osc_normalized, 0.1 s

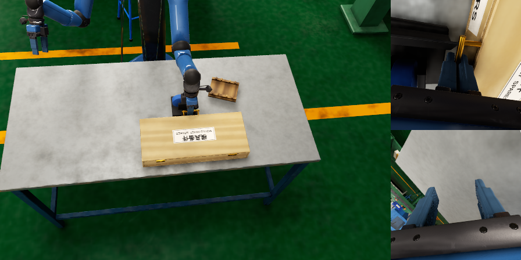R 552 -313 1038, 59 18 -79, -81 4 -59, 61. L 574 457 923, 19 8 -98, 89 40 21, 8. Base. Camera 1420 626 2312, -48 -7 -88, -28 96 8

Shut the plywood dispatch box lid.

[0.000, 0.000, 0.000, 0.000, 0.000, 0.000, -0.29, 0.000, 0.000, 0.006, 0.000, 0.000, 0.000, 0.86, 0.000, 0.000, 0.000]
